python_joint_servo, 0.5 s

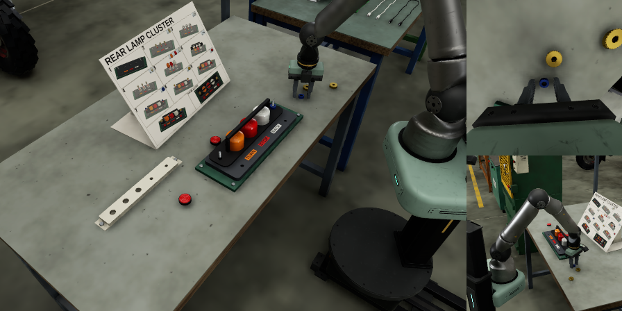R joints 65 31 38 121 -31 38 86, 398 -234 15, 0 0 -100, -100 3 0, 37. Torso joints 462. Base. Camera 566 834 810, 5 -69 -73, -100 -7 1
arm.servo_j([1.142, 0.542, 0.671, 2.114, -0.545, 0.659, 1.503])
arm.gripper.move(0.037)
torso.move(0.462)
base.move(0.000, 0.000, 0.000)

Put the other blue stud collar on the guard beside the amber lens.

arm.servo_j([1.145, 0.538, 0.674, 2.113, -0.541, 0.663, 1.500])
arm.gripper.move(0.009)
